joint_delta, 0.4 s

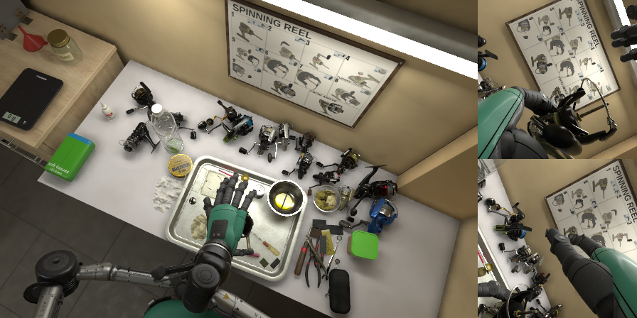R joints 132 31 -96 114 68 -83 57, 512 -31 329, 29 -29 -91, 91 38 17, 34, tips 66 96 78, 27 140 101, 5 150 105, -17 131 110, -41 108 98. L joints 56 35 -84 113 117 58 26, 513 -57 213, 45 -84 32, -88 -48 -4, 83, tips 14 2 125, 23 -94 125, 6 -98 125, -10 -43 55, -22 -42 51. Torso joints 199. Base. Camera 399 -78 1039, 34 12 -93, 35 -94 0

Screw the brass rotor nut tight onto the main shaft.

R500500500501500500500466t482491512i502481514m501405499r504432499l507467502 L500500500501500500499485t503456496i500523500m500522499r500500500l500500500
